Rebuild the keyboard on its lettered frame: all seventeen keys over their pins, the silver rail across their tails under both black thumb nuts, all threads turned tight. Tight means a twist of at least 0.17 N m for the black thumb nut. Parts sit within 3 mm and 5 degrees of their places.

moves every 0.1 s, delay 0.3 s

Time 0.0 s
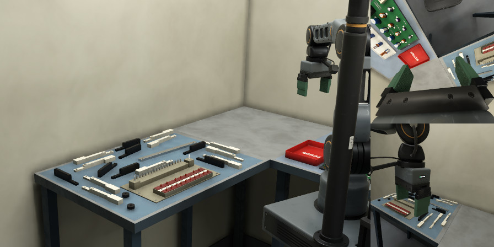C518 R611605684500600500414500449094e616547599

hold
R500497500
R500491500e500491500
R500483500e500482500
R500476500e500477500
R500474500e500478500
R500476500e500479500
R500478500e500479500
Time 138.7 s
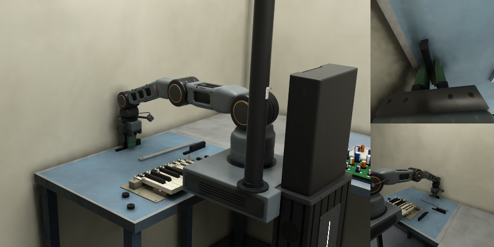C518 R443681746500600500572500431015e500606688

hold
hold
R500500500500500500485
hold
hold
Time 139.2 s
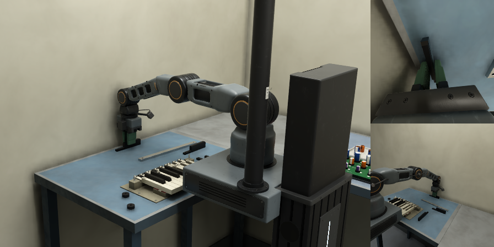C518 R443678746500600500572500431015e500603688

hold
hold
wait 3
R502486494500503500500
R505471486500507500500
R510457475501513499500
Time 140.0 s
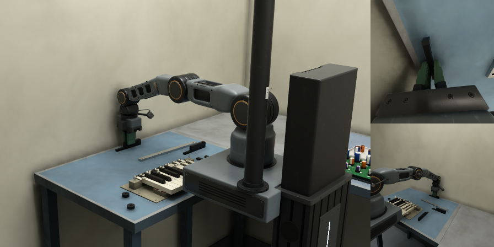C518 R443677746500600500572500431011e500603688

R515454466501517499500
R519464456500522499500
R524481448500527498500
R528494444500530497500
R530499444500530497500
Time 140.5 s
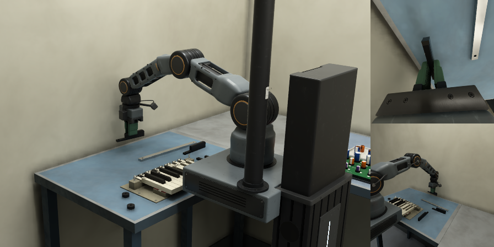C518 R447662737500600502560501420011e502576683

R532501444500530498500
R533501446499530498500
R534500448499530498500
R536501448499531497500
R537501450499530497500
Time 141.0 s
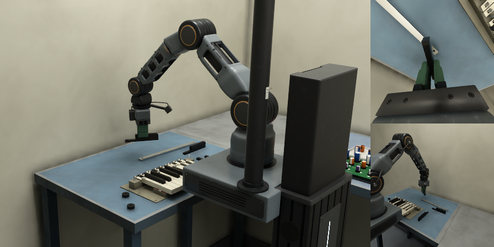C518 R462657709504600502512501401011e510551668

R538501451498531498500
R536506456498528498500
R534513462499525498500
R526518472499519498500
R516519482499513499500
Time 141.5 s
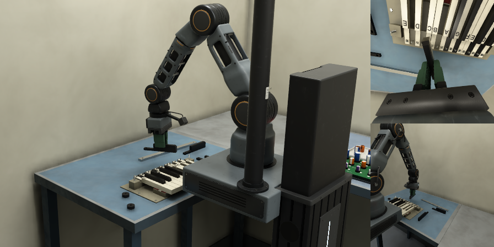C518 R482657683507600498459501409011e519539656

R508514491
R503506497500502500500
hold
hold
hold
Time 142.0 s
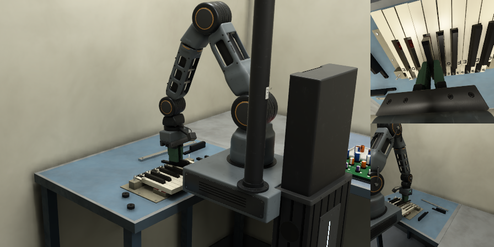C518 R494665670508599494434501425011e519538654

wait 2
R500501501499500500500
R500502501
R500503501
R500504500
R500504500
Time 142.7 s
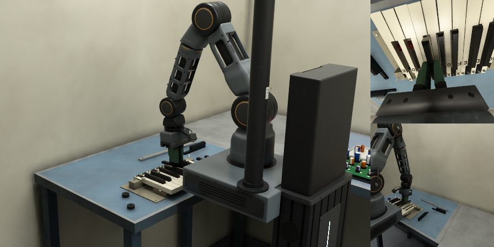C518 R494665670508599494433501425011e519538654

R500504500
R500504500501499502500
R500505500502500503500
R500505499503500503500
R500506499503500503500
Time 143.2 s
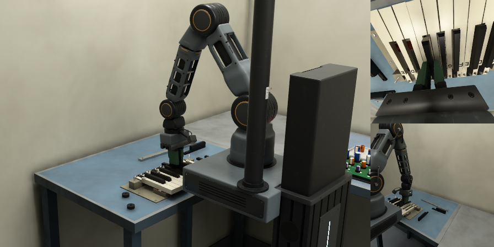C518 R494667670508599493433500425011e518540655

R500506500503500503500
R500506500502499502500
R500505500502500502500
hold
hold
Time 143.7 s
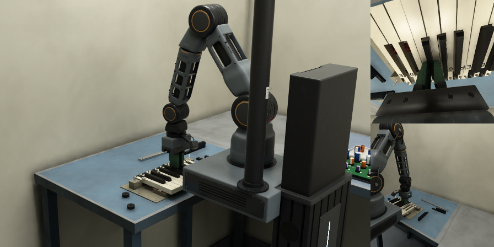C518 R494670670503600498433500425011e517540656

hold
hold
R500500500500500500510
R500500500500500500505
hold
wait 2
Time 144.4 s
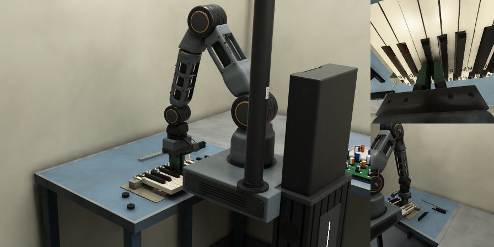C518 R494671670501600500433500425011e516541656

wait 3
R500496501500499500500
R499491503500497500500
R498488510500493500500
R497489519500488500510
R497493529500481500500
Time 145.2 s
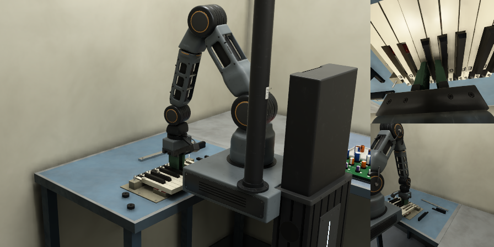C518 R494671670501600500434500425016e517540656

R497498537500476500500
R499500542500473500500
R501500545501471500500
R505500546501471500500
R507500546501471500500
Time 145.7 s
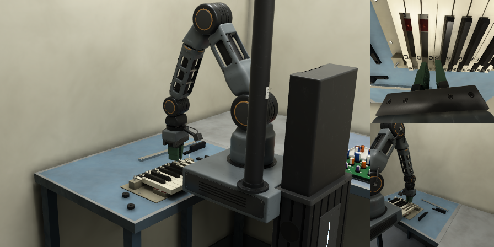C518 R493667681500600500456500410016e520540659

R510500547500472500500
R513499548500471500500
R516499547501471500500
R519500546501471500500
R522500546501471499500
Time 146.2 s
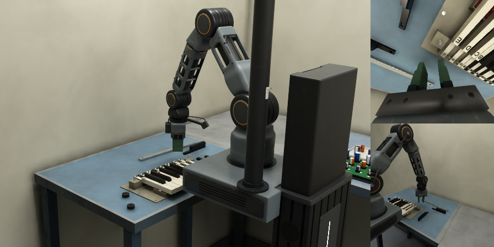C518 R495667706500600500507500400026e523545671

R524501546501472500500
R525504541501474500500
R523509535500477500500
R517511524500484499500
R511511516501490500500
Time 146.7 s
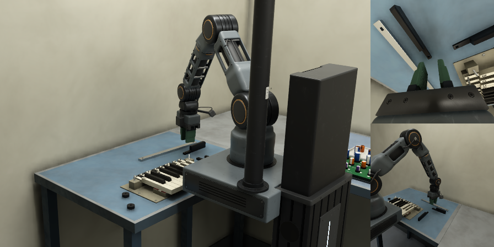C518 R504667730500600500555500417026e529551682

R505506507501495500500
R502502502
hold
hold
R497503498
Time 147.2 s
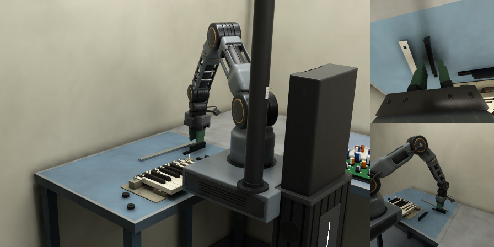C518 R512671742500600500575500434026e532558690

R495507497
R496512497
R499513499
R500510500
R500507501
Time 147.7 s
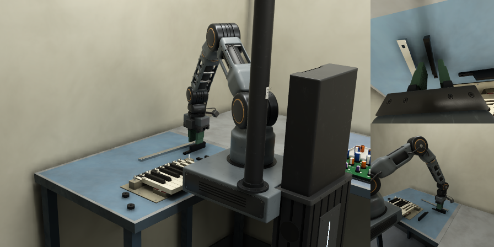C518 R511674742500600500575500434026e532558690

hold
hold
hold
R500500499500500500474
hold
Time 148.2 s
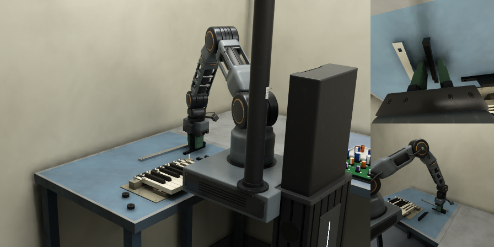C518 R511677742500600500575500434026e531561692

hold
hold
hold
hold
hold
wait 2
